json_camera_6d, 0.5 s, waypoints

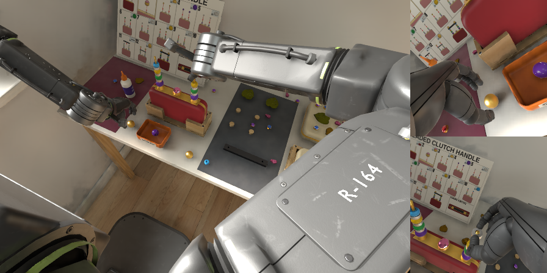R -28 -169 564, -42 29 86, 42 -78 46, 6, tips 15 24 91, 15 49 92, 6 37 56, -8 35 50, -18 34 45. L -262 -60 718, -4 51 86, -25 83 -50, 45, tips 13 -11 104, 20 -68 105, 6 -68 105, -8 -34 55, -18 -33 50. Base. Camera 644, 4 -50 -87
{"right": {"position": [-0.028, -0.169, 0.564], "rotation": [-0.806, -0.555, -0.204, 0.420, -0.780, 0.463], "gripper": 0.006, "thumb": [0.015, 0.024, 0.091], "index": [0.015, 0.049, 0.092], "middle": [0.006, 0.037, 0.056], "ring": [-0.008, 0.035, 0.050], "little": [-0.018, 0.034, 0.045]}, "left": {"position": [-0.262, -0.060, 0.718], "rotation": [0.966, 0.241, -0.092, -0.254, 0.828, -0.499], "gripper": 0.045, "thumb": [0.013, -0.011, 0.104], "index": [0.020, -0.068, 0.105], "middle": [0.006, -0.068, 0.105], "ring": [-0.008, -0.034, 0.055], "little": [-0.018, -0.033, 0.050]}, "base": [0.000, 0.000, 0.000]}

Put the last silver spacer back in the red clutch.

{"right": {"position": [-0.030, -0.152, 0.592], "rotation": [-0.806, -0.555, -0.205, 0.420, -0.780, 0.463], "gripper": 0.000, "thumb": [0.015, 0.027, 0.090], "index": [0.016, 0.045, 0.090], "middle": [0.006, 0.037, 0.055], "ring": [-0.008, 0.035, 0.049], "little": [-0.018, 0.034, 0.046]}, "left": {"position": [-0.262, -0.060, 0.719], "rotation": [0.966, 0.241, -0.092, -0.254, 0.828, -0.499], "gripper": 0.045, "thumb": [0.013, -0.010, 0.104], "index": [0.020, -0.069, 0.105], "middle": [0.005, -0.069, 0.105], "ring": [-0.008, -0.034, 0.055], "little": [-0.018, -0.033, 0.050]}, "base": [0.000, 0.000, 0.000]}
